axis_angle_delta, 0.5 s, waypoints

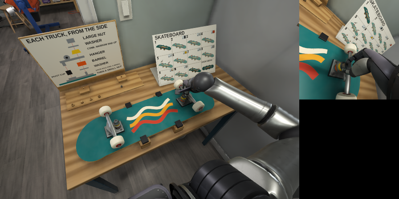R 439 -374 123, -2 1 -100, 92 -40 -2, 4, tips 12 28 104, 13 52 105, 6 37 58, -8 34 52. Base. Head -25 52. Camera 118 -34 636, 56 -26 -79, -42 -91 0

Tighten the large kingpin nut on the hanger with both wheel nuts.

position: 0.1 -0.1 0.0; rotation: -0.01 -0.01 -1.00 71.4; gripper: 0.0; thumb: 0.3 1.3 -0.4; index: 0.2 -1.4 -0.4; middle: 0.0 0.0 -0.3; ring: 0.0 0.0 -0.2
base: 0.0 0.0 0.0
